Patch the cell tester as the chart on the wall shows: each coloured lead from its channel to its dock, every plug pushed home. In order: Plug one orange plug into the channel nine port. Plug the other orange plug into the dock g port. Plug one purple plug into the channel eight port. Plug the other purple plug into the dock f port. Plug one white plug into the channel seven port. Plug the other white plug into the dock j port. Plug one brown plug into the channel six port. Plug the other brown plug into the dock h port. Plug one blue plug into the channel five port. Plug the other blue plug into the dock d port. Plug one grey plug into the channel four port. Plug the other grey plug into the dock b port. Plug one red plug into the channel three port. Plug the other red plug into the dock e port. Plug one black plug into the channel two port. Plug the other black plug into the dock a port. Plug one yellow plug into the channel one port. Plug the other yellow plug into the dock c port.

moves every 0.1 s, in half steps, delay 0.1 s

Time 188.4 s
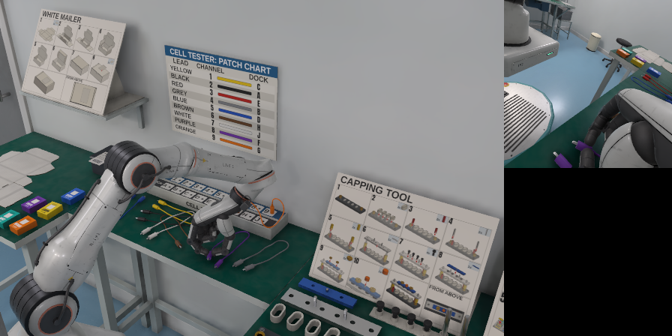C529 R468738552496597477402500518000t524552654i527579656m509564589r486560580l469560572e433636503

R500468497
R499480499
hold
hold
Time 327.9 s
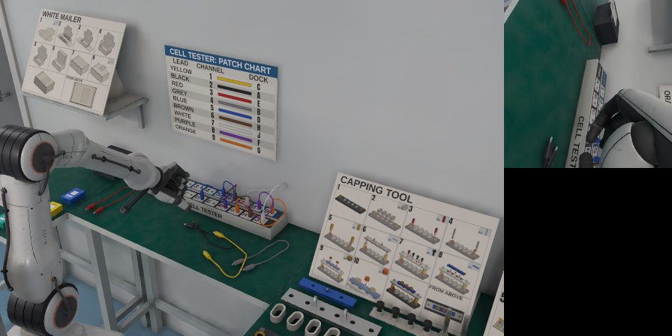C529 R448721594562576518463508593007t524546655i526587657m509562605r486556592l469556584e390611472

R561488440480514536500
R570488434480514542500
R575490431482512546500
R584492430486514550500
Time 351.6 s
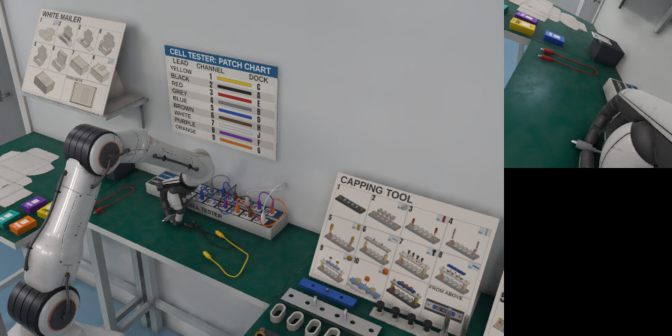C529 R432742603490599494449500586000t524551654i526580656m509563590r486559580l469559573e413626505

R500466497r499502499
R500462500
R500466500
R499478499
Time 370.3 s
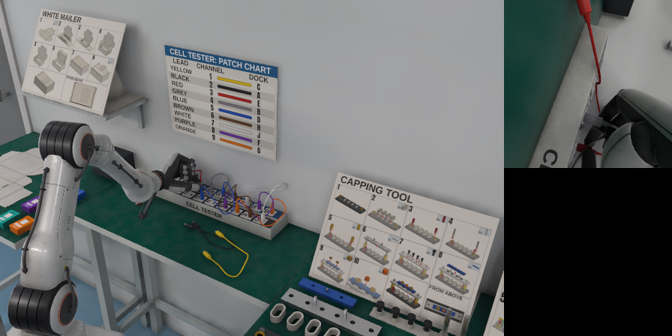C529 R455727636586540532467495594000t521553655i526579657m509564589r486562579l469560572e397626511

hold
R500512497t505512495i503488493
R501508499t504509495i502490494m500499502r500499502l501499502
R501504499t504502498i501498497m500499507l501498505
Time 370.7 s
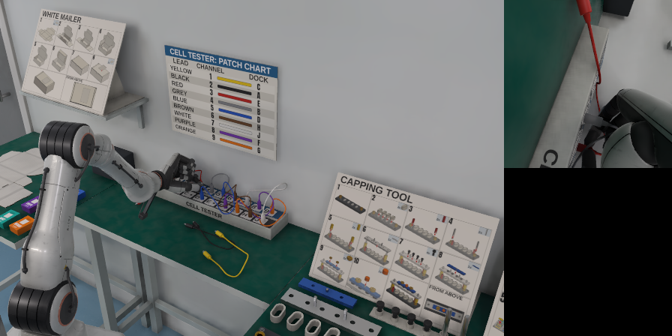C529 R455727636586541532467495594000t521553655i527579657m509564589r486561579l469559572e397626511

R501502499t503496500i499506499m500498511r500495509l501497509
R499498499t503494501i499508500m500499508r500498507l501498506
R497488497501500501500t501494501i498508501m500500503r500499505l500499502
R490464493500498508500t501495501i499503500m500500503r500500503l500500502
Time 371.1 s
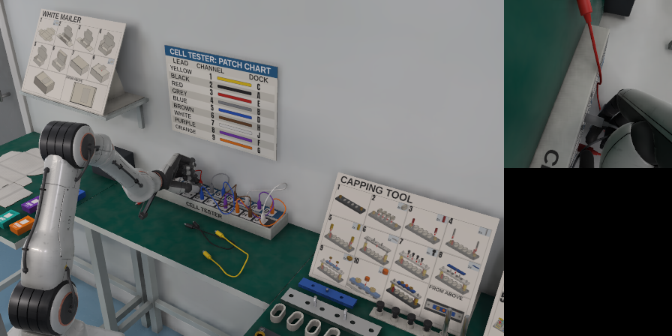C529 R455727636586541532467495594004t524548654i525585657m509562600r486558588l470556580e397626511

R478448488498494517500t500498500r500500503
R463446484493492529500t500501500i500499500m499500503r500500503l501500502
R450458481487490537500m499500503r500500503l501500502
R451470482486490539500l500500502
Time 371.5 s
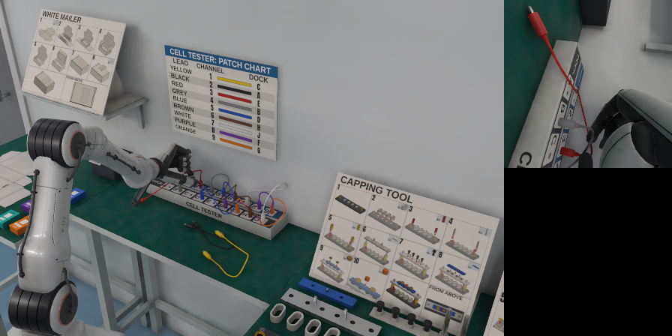C529 R448718633577555533464493593007t525546655i525587657m509561603r486558592l470556582e395620502

R458482483487492537500r500500502
R466490490487494534500m500501501l500499501
R469490493489496533500
R466492493487496534500
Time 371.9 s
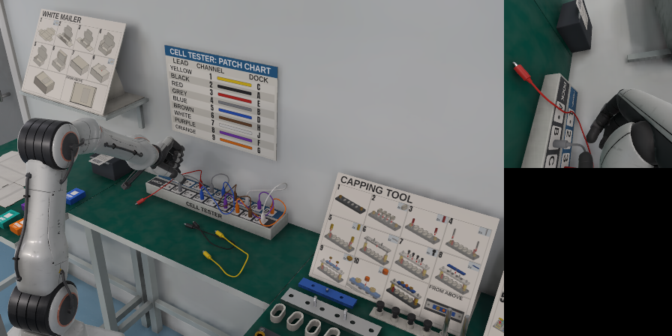C529 R439716630558575531460493592006t525547655i525587657m509561605r486557594l469555584e394616494

R463492493484494535500
R457496496480488536500
R452500499476484541500
R449504505473482543500
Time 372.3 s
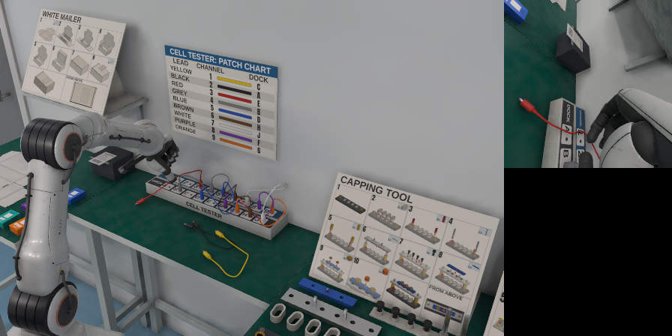C529 R428716629535591523456495590006t525547655i525587657m509562605r486557594l469555585e396617494

R449508510472482542500
R457518517475484536500
R465524520478488529500
R471530517485492519500
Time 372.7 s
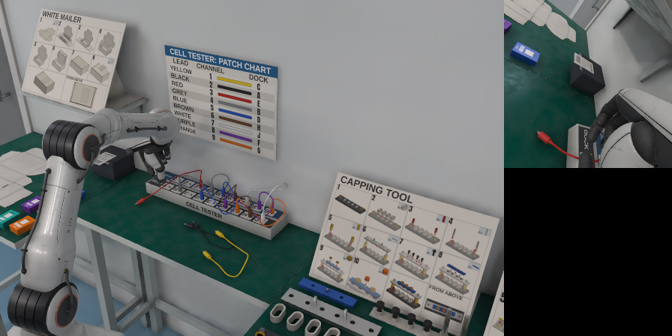C529 R417719631507600506446499584006t525547655i525587657m509562605r486557594l469555585e401623506

R474530514492494512500
R482520508496496507500
hold
hold
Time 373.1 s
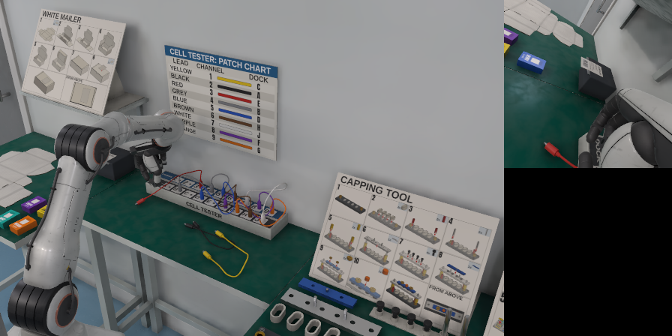C529 R411725633500600499443500582006t525547655i525587657m509562605r486557594l469555585e404630515

hold
R488512486504512490500t500498500i500501500
R476524473509524481500
R473530470512526478500
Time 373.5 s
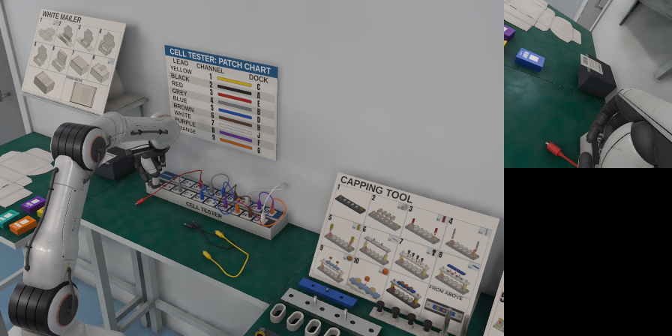C529 R410727632504600501448501586008t525546655i525588657m509562605r486557594l469555585e402628513

R481532477509526478500
R485534484508524480500
R487530488508520483500
R491528489506518484500
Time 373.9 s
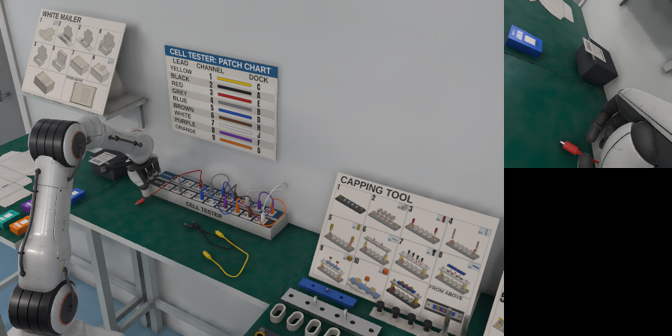C529 R407734628519598506466501594009t525545655i525588657m509562605r486557594l469555585e395621504

R493528493505514486500
R494524497505508491500
R497520497
hold
